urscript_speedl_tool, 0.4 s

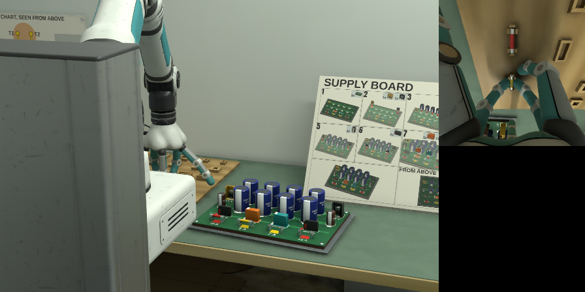R -137 581 1593, 0 100 0, 96 0 26, 153, tips 0 -126 121, 29 -10 146, 6 7 148, -69 95 129, -10 -4 148. Base. Camera 607, 0 30 96, 100 1 0

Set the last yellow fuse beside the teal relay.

speedl(in_tool([0.001, -0.001, -0.012, 0.00, 0.00, 0.00]), a=5)
rq_move(16)
set_thumb([0.000, 0.003, 0.003])
set_index([0.000, 0.000, 0.000])
set_middle([0.000, 0.000, 0.000])
set_ring([0.000, 0.000, 0.000])
set_little([0.002, 0.003, -0.002])
set_base([0.000, 0.000, 0.000])
